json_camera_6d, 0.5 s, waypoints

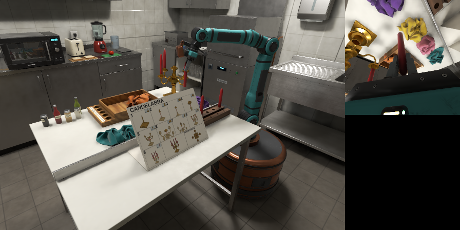R 86 -305 1335, -35 85 38, 17 46 -87, 20. Base. Camera 663, 2 -88 -47
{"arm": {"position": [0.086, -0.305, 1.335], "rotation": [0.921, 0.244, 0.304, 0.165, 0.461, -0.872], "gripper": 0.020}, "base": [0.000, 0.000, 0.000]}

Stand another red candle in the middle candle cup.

{"arm": {"position": [0.031, -0.466, 1.464], "rotation": [0.920, 0.245, 0.305, 0.163, 0.468, -0.868], "gripper": 0.000}, "base": [0.000, 0.000, 0.000]}
